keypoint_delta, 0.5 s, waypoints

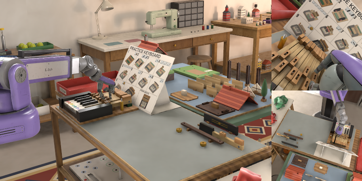R -168 640 1839, 2 100 -1, 84 -1 54, 5, tips 15 28 122, 16 64 123, 7 33 70, -8 28 64, -17 31 57. Base. Camera 714, -1 31 95, 100 4 0

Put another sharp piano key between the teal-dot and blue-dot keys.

R500501500496499498504499502t500499500i500501500m500500500r499500500l501500501 B500500500
